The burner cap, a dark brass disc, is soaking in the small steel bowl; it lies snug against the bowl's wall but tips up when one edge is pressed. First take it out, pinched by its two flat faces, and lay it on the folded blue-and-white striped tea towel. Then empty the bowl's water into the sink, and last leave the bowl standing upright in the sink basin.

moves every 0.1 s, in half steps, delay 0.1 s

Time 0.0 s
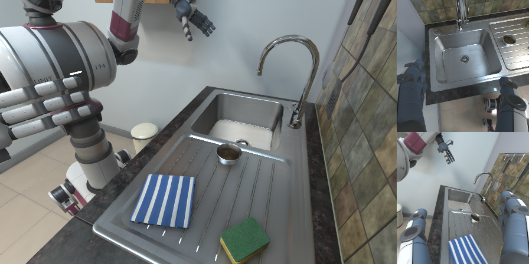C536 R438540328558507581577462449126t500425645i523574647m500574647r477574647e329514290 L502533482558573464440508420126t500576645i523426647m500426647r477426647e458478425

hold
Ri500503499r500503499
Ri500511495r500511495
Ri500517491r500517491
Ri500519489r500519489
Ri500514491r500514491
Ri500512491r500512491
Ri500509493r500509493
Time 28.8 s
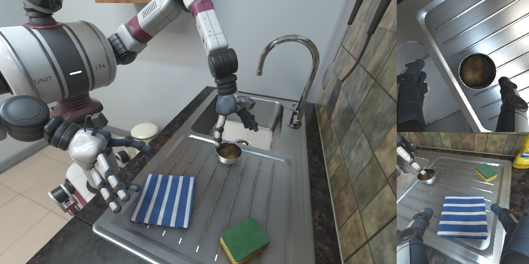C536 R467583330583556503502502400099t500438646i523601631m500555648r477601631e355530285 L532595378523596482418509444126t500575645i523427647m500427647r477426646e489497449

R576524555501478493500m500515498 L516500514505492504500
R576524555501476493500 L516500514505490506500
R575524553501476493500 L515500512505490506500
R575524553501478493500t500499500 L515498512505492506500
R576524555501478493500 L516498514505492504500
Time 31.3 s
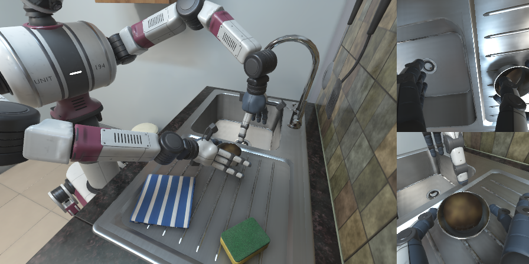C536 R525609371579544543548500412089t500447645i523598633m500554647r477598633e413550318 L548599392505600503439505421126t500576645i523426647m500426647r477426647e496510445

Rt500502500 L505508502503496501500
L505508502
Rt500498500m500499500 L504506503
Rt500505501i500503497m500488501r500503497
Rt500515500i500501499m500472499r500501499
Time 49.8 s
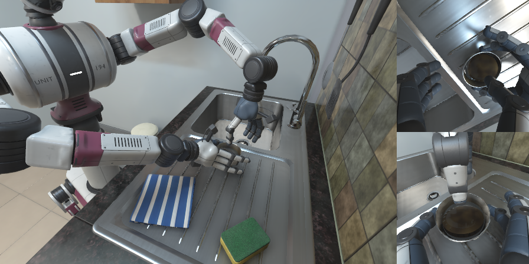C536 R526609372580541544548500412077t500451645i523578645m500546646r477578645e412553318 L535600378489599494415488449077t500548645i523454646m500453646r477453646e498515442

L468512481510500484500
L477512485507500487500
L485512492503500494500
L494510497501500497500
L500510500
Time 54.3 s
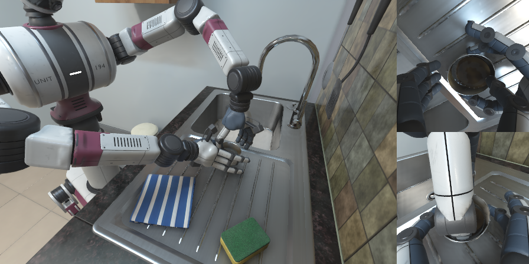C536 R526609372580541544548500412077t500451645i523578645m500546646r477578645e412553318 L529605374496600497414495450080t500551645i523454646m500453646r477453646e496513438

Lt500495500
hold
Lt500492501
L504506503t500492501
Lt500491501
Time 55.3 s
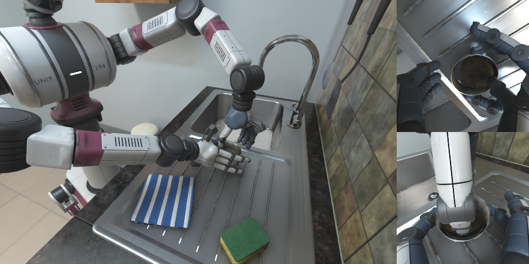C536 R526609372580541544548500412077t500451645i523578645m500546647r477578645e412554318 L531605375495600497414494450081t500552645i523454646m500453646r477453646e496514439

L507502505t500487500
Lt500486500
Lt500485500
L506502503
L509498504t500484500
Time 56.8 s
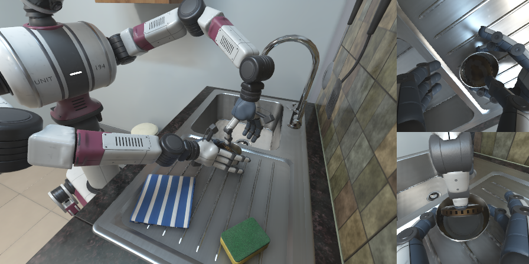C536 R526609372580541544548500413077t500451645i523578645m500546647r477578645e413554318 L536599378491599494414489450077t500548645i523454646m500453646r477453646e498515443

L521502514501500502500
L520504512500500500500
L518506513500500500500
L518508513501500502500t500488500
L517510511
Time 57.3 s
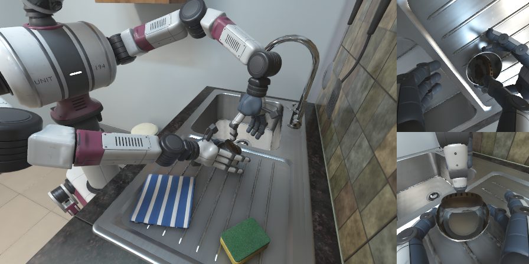C536 R526609372580541544548500413077t500451645i523578645m500546647r477578645e413554318 L540597380487599491415485450074t500545645i523454646m500453646r477453646e499517444

L510510506502500499500t500493500
L505510504t500496500
L501508502t500500501
Lt500503501
Lt500508501
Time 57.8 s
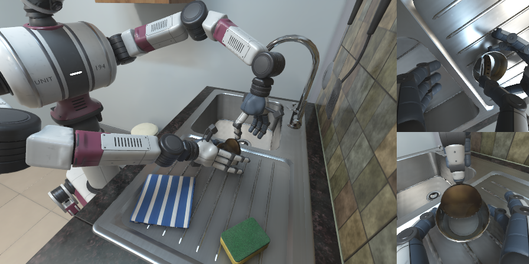C536 R526609372580541544548500412077t500451645i523578645m500546647r477578645e412554318 L542598382486599491415484450066t500537645i523454646m500453646r477453646e499518444

Lt500510500
Lt500511500
Lt500511499
Lt500509499
L504498503t500508499
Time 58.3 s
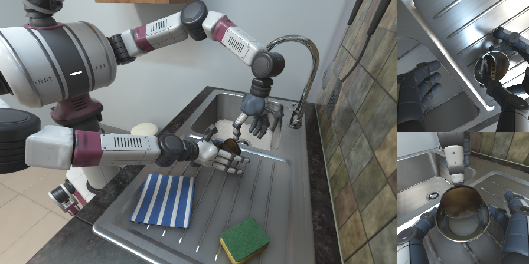C536 R526609372580541544548500412077t500451645i523578645m500546647r477578645e412553318 L542598382487599492415484450074t500546645i523454646m500453646r477453646e499518444

L510494506t500506500
L513490507
L510486506t500499500
L503484501t500496500
L494484497
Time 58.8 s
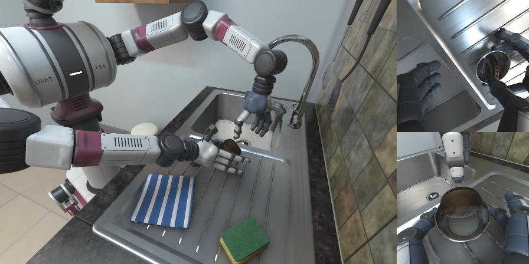C536 R526609372580541544548500412077t500451645i523578645m500546647r477578645e412553318 L544596383487599492415484450082t500553645i523454646m500453646r477453646e499518444

L481488490t500490500i500509500m500509500r500509500
L468496483500498500500t500487500i500512500m500512500r500512500
L462504479500494500500i500512500m500512500r500512500
L461506477499492503500t500490500i500510500m500511500r500511500
L465510480497490506500t500491500i500505500m500505500r500505500
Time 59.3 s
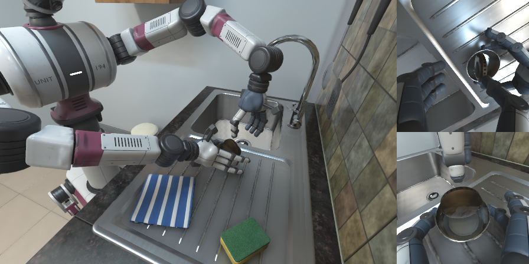C536 R526609372580541544548500412077t500451645i523578645m500546647r477578645e412553318 L539594380487599492416484449063t500543645i523462647m500461647r477461646e498514444

L471514483495490507500t500496500i500504500m500505500r500504500e503504505
L479518490495492507500t500496500r500502500e506510508
L488522495495494507500i500502500e510518511
L494522497495496507500t500491498i500505499m500505499r500505499e508518507
L497522499497498504500t500498500i500502500m500502500r500501500
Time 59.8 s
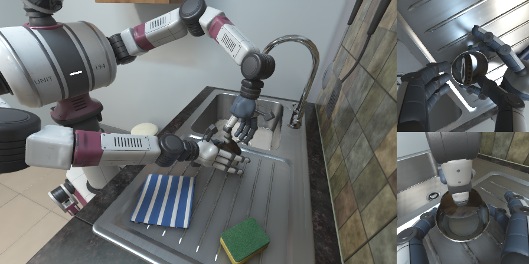C536 R526609372580541544548500412077t500451645i523578645m500546647r477578645e412553318 L531598376482597487421478442046t500534645i523469647m500470647r477469646e499515445

L499516498t500492498i500505499m500504499r500504499
L497510499t500502501i500498500m500498500r500499500
hold
Lr500498501
hold
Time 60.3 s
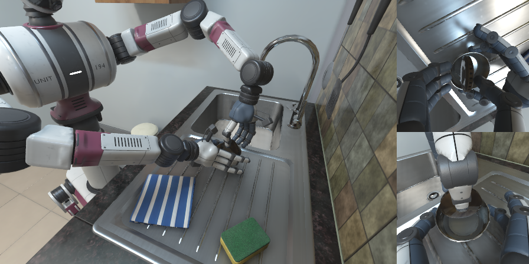C536 R526609372580541544548500412077t500451645i523578645m500546647r477578645e412553318 L531601375481597485422476442040t500530644i523471646m500472646r477472646e499517445

L500500500
hold
L499500498501500497500t500495500i500504500m500504500r500505500
L496502497504500495500
L494502497505500493500r500505500
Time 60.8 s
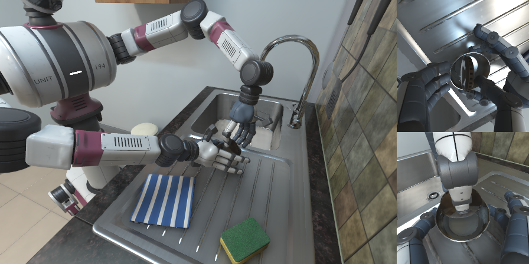C536 R526609372580541544548500412077t500451645i523578645m500546647r477578645e412553318 L531602375481597486422476442042t500531645i523470646m500471646r477471647e499517445

L494502497505500493500t500495500i500504500m500504500r500505500
L495500498503500494500i500504501m500504501
hold
L500500500t500495499i500502500m500502500r500503499
Lt500499500r500501500
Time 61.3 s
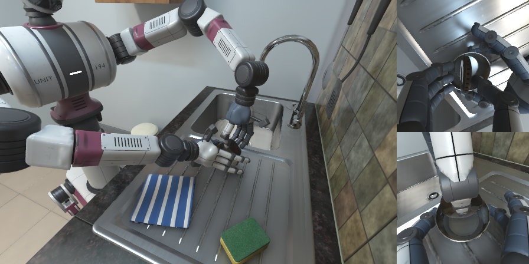C536 R526609372580541544548500412077t500451645i523578645m500546647r477578645e412553318 L530602375486598489421483441031t500525645i523476647m500476647r477477647e498515443

Lt500494498i500504499m500504499r500503499
Lt500498500i500503500m500503500r500502500
Lt500496500i500504500m500504500r500504500
Lt500502501i500504501m500504501r500504501
Li500504500m500504500r500504500
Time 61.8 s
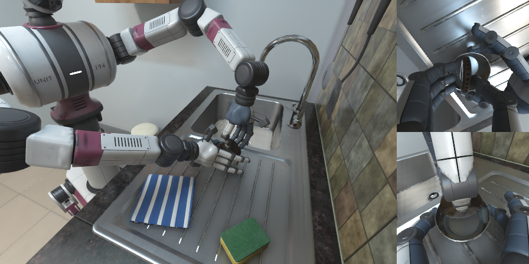C536 R526609372580541544548500412077t500451645i523578645m500546647r477578645e412553318 L530602375486598489421483441023t500521644i523480646m500481646r477481646e498515443

Li500505500m500505500r500505500
Li500506500m500506500r500505500
Li500505500m500505500r500505500
Li500505500m500505500r500505500
Li500505500m500505500r500505500
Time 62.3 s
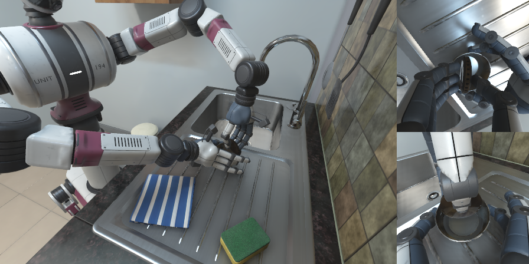C536 R526609372580541544548500412077t500451645i523578645m500546647r477578645e412553318 L530602375486598489421483441017t500523645i523487647m500487647r477487647e498515443

Li500505500m500505500r500505500
Li500505500m500505500r500505500
Lt500498500i500501500m500501500r500501500
Lt500490497i500504498m500504498r500504498
Lt500482493i500508496m500507496r500507496
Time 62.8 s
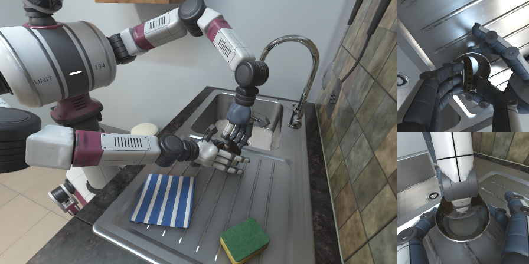C536 R526609372580541544548500412077t500451645i523578645m500546647r477578645e412553318 L530602375486598489421483441013t500523645i523492647m500493647r477493647e498515443

Lt500479491i500510495m500510495r500510495
Li500510495m500510495
Lt500481492i500511495m500511495r500511495
hold
hold
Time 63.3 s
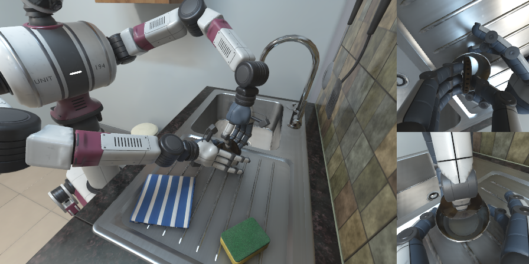C536 R526609372580541544548500412077t500451645i523578645m500546647r477578645e412553318 L530602375486599489421483441009t500520644i523493646m500493646r477493646e498515443

L500492500
Rt500522498m500466493 L501486502
Rt500507500m500488499 L501482502
Rt500499500m500501500 L501480502499498503500
Rt500498500m500502500 L501476502497494504500
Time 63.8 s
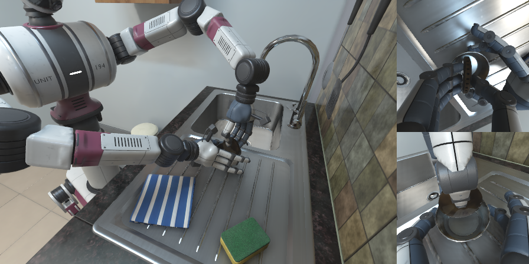C536 R526609372580541544548500412077t500451645i523578645m500546647r477578645e412553318 L530600375487599489421483441009t500520644i523493646m500493646r477493646e497514443

Rt500497500m500502500 L501474502495492503500
R495496498t500496500m500503500 L500472500495492503500
R487492493t500483501i500512494m500517500r500512494 L500472500493490504500
R475484486t500481500i500514492m500518500r500514492 L500472500493488504500
R465478480t500486500i500514492m500513500r500517489 L501472502493490504500
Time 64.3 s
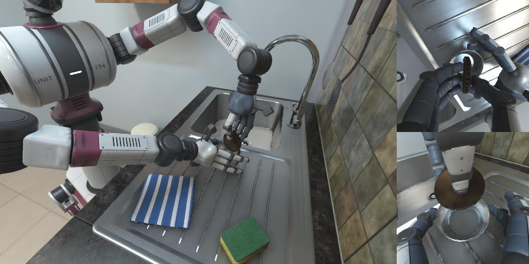C536 R525608371580541544548500412090t500445645i523580644m500553647r477580644e411553317 L530593375485598484426478437009t500520644i523493646m500493646r477493646e497511447

R456472476t500496499i500512491r500514490 L497474499493490504500e502496521
R450470472i500511491r500511492 L494476497492488506500
R443468469500502500500i500509493r500507494 L489484492492486506500
R440468466500504500500m500499500 L484488486489484506500
R434470460499508503500i500503498r500501499 L475494482489482506500
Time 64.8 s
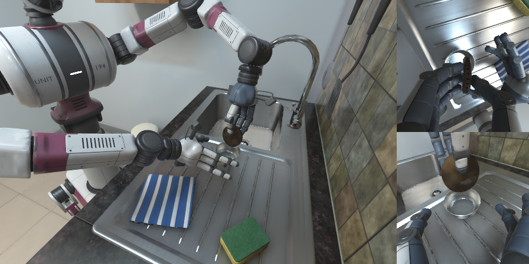C536 R513601364580541543547500412115t500433645i523600631m500566647r477601630e400548304 L529587374483595475434470431009t500520644i523493646m500493646r477493646e497509452

R430472455499512507500r500504496e432478452 L470498477488482506500
R425472451499516507500r500504496e427478455 L461498468488482506500
R423474447499518507500r500504496e425476460 L453498461486480507500
R421474447499518507500r500502498 L446496456486480507500
R421476447499518507500 L445498454486480507500
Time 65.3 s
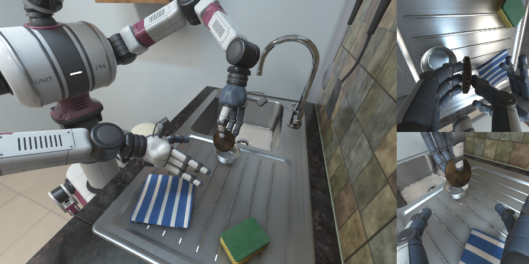C536 R493593352583545532536501407114t500433645i523603629m500565647r477599632e381542292 L520586366483591462449459424009t500520644i523493646m500493646r477493646e496506455

R420476445499520507500 L442500453487480509500
R420476445500520509500 L441504452487480509500e492488488
R422474446498520510500 L438508451486480507500e492490480
R422474446498520510500 L436514450488482506500e488488468
R422474446497520508500r500503498 L434520451488482506500e484486461
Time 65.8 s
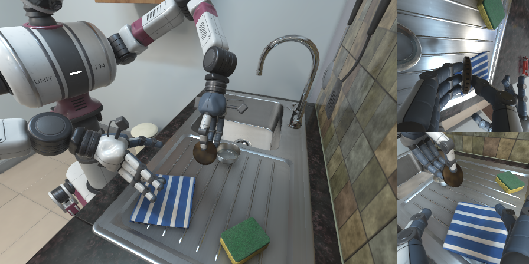C536 R474587338585550518520502402114t500433645i523603629m500565647r477599633e359534285 L506587354485585450465448422009t500520644i523493646m500493646r477493646e493502451

R420476445499518507500 L433522449488482506500e481488451
R420474445500520509500r500504496 L432522447488484506500
R422474446498520510500 L433522449489484506500
R422474446498520510500r500502498 L440524454489486506500
R421476444497520508500e403504517 L448524460491486505500
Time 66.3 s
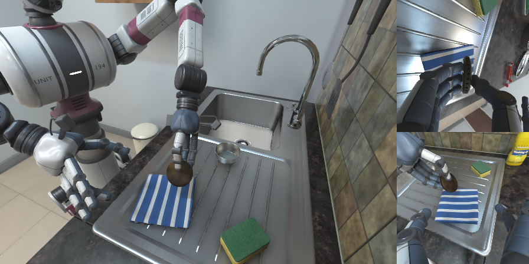C536 R451579322583556501500501400114t500433645i523603629m500565647r477602630e334528285 L487593339490578438483437424009t500520644i523493646m500493646r477493646e487498437

R421476444497520508500e405520520 L461526468493490504500
R428476447500518509500 L476524476495492503500
R457484468501512506500 L490524485
R485496488 L498524492496498502500
L503522496496498502500
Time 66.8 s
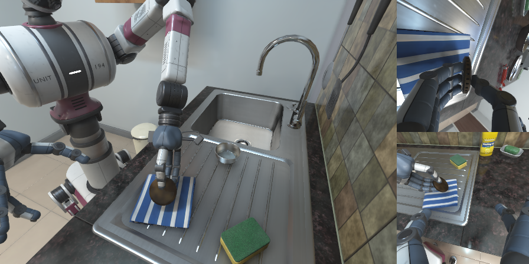C536 R433573310578561488485500401114t500433645i523603629m500565647r477603629e312531290 L478599331493574433491433427009t500520644i523493646m500493646r477493646e483500425

L502518499
L497508499
hold
L500502500
hold
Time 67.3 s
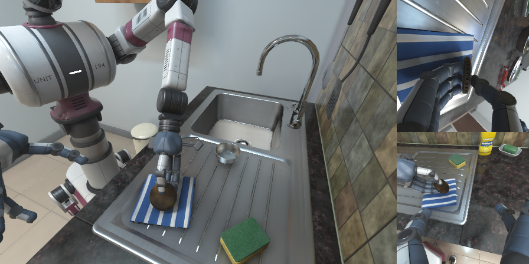C536 R432573309578561487484500401114t500433645i523603629m500565647r477603629e312531290 L478603330493573432493431428009t500520644i523493646m500493646r477493646e484503424

L500502500t500486495i500509496m500509496r500508496
Lt500495499i500503499m500503499r500503499
Lt500501500i500499500m500499500r500499500
Lt500502500i500498500m500498500r500498500
L499500498t500503500i500497500m500497500r500497500
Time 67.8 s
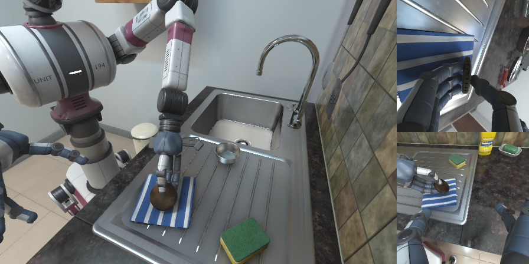C536 R432573309578562487484500401114t500433645i523603629m500565647r477603629e312531290 L478603330493573432493431428010t500520644i523492647m500492647r477492646e484503424

Lt500504500i500496500m500496500r500496500
Lt500513500i500485499m500482499r500483499
Lt500514501i500476499m500483500r500480500
Lt500510501i500476498m500483500
Lt500503500i500481498
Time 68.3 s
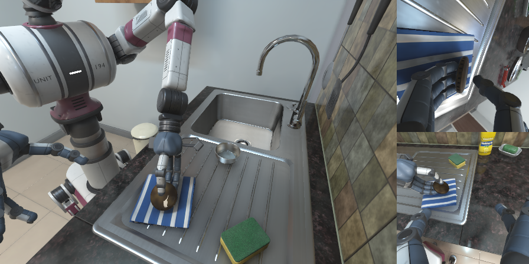C536 R432573309578562487484500401114t500433645i523603629m500565647r477603629e312531290 L478603330493573432493432427033t500530644i523478646m500479646r477479646e484503424

Lt500499500i500496500m500495500
L500496500i500504501m500497499
L500494500
L500492500i500505501m500500499
L501492502m500501500
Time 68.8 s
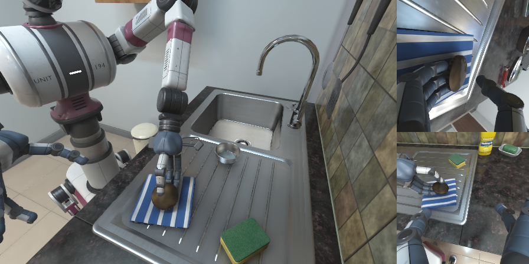C536 R432573309578562487484500401114t500433645i523603629m500565647r477603629e312531290 L478603330493573432493432428048t500533645i523467646m500467646r477470647e484503424

L501492506502500499500m500502500
L501496506504500500500
L501500506506500499500m500503500
L501504506
L499506507504500500500
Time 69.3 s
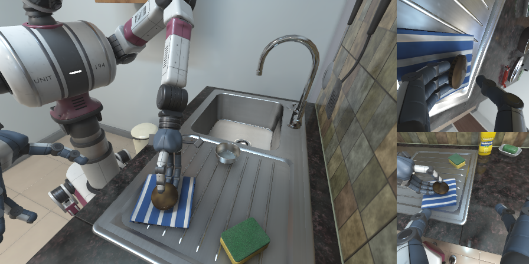C536 R432573309578562487484500401114t500433645i523603629m500565647r477603629e312531290 L478602331493574433493433426047t500533645i523469647m500468646r477469647e483501424

L501506506504500500500m500503500
L500506504504500500500
L500506504506500499500
L501504511508500498500
L503500514511500499500
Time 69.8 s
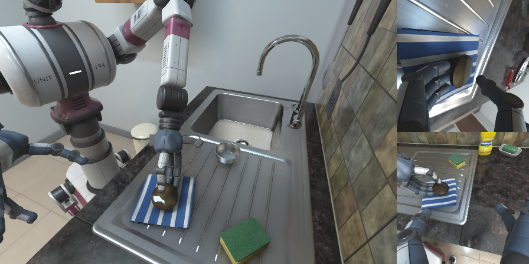C536 R432573309578562487484500401114t500433645i523603629m500565647r477603629e312531290 L478604333494577437492437423045t500533645i523469647m500470647r477469647e482500423

L502494517511500499500
L502486517509500500500m500499500
L501472515506500499500
L502462512504500500500
L501452511
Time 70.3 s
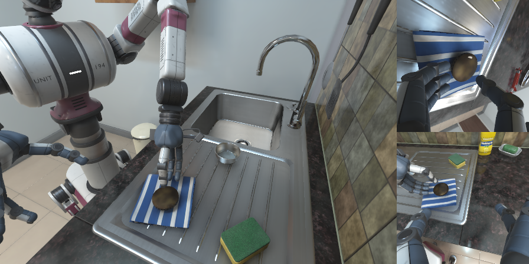C536 R432574309578562487484500401114t500433645i523603629m500565647r477603629e312531290 L478602337494582443492443418044t500533645i523469647m500471647r477469647e478494424

L501446511
L501442511
L501446511
L499466507
hold
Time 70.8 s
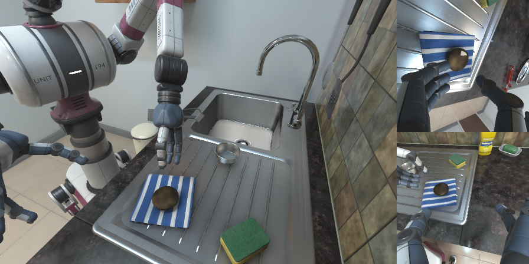C536 R432573309578561487484500401114t500433645i523603629m500565647r477603629e312531290 L479587340494583444492444418045t500533645i523469647m500470647r477469647e474486432

hold
L501500497
Li500499500r500499500
Lt500506503i500490502m500493502r500490502
L500500500t500520504i500469502m500479503r500469502
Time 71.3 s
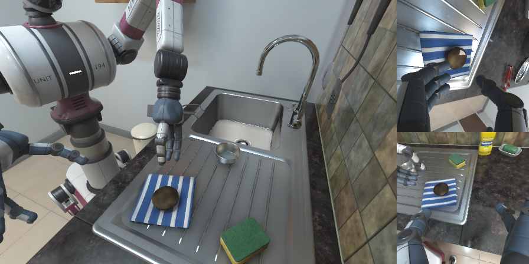C536 R432573309578562487484500401114t500433645i523603629m500565647r477603629e312531290 L479585340494583444492444418045t500533645i523469647m500470647r477469647e474485433

Lt500535502i500447494m500465502r500449495
Lt500535499i500439481m500467499r500441483
Lt500529496i500461485m500474496r500456481
Lt500516497i500482489r500481489
Lt500508497i500491492m500493498r500490492
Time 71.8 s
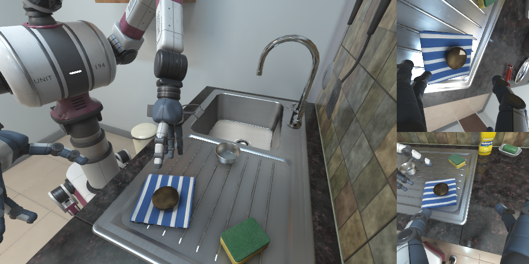C536 R432573309578562487484500401114t500433645i523603629m500565647r477603629e312531290 L479585340494583444492444418110t500564648i523412640m500436649r477414641e474485433

Lt500503499i500495496
L504500503501500497500t500497499i500494494m500505500
L515504512500508487500t500496499i500495495
L528506524499516476500m500505500
L536508531500520470500t500496500m500504500
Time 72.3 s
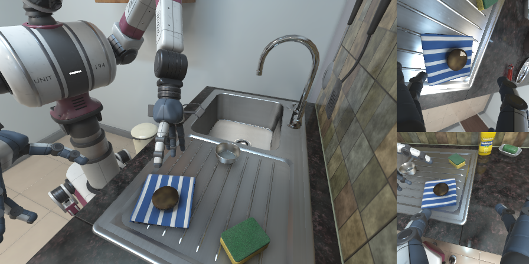C536 R432573309578562487484500401114t500433645i523603629m500565647r477603629e312531290 L480585341496583444487444418123t500572645i523399631m500431647r477398629e473484433

L536508531500522469500t500496500m500504500
L535510529500522469500
L538510530500520470500t500499501m500504501
L539510532500520470500t500491502i500502502m500515502r500502502
L540508533500520470500t500499501i500500501m500504501r500500499
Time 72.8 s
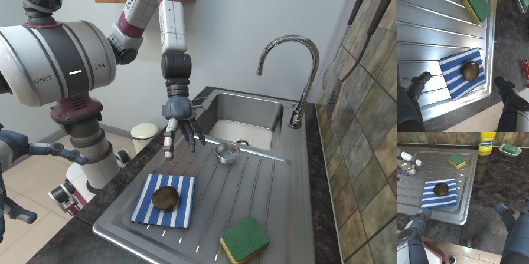C536 R432573309578562487484500401114t500433645i523603629m500565647r477603629e312531290 L490588349508582444457452424113t500567645i523398629m500436647r477398629e472482435

L544510538500520470500t500491501i500502502m500514501r500502502
L550512540500520469500t500502498i500499499m500492498r500499499
L552514543500520469500r500497497
L554514544499520471500r500497497
L555514546499520471500e510506511
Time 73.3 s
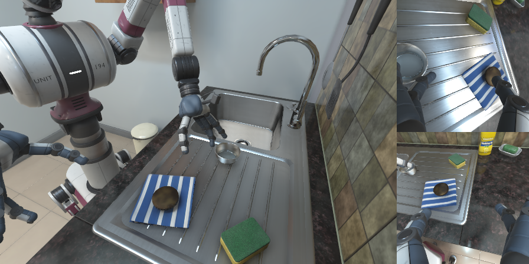C536 R432573309578562487484500401114t500433645i523603629m500565647r477603629e312531290 L503590360520578440432467435105t500563646i523398630m500441648r477399631e472481438

L555514546500520470500t500501500r500497497e506506503
L554512544500520470500
L555512546500518470500
L556514547500518470500
L553514542499518471500
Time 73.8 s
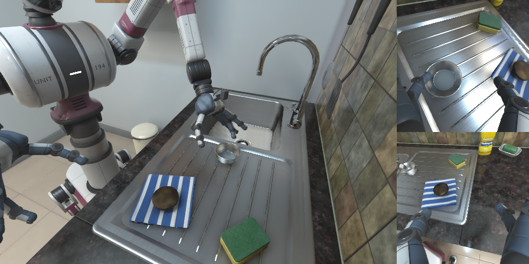C536 R432573309578562487484500401114t500433645i523603629m500565647r477603629e312532290 L518594372528571436414488450111t500566645i523397629m500436646r477400631e476484441

L533510525500512482500
Le502504495
hold
hold
L502514495t500495500m500505500r500497498
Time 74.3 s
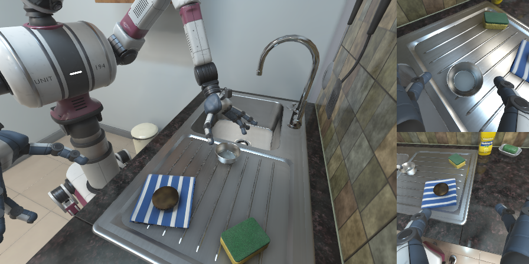C536 R432573309578562487484500401114t500433645i523603629m500565647r477603629e312532290 L525596378532567433409500458112t500566645i523397629m500436646r477400631e479487443

L503528489t500494500
L504536487m500505500
L504534487m500503500
L502532490t500498500m500502500
L502530490t500499500
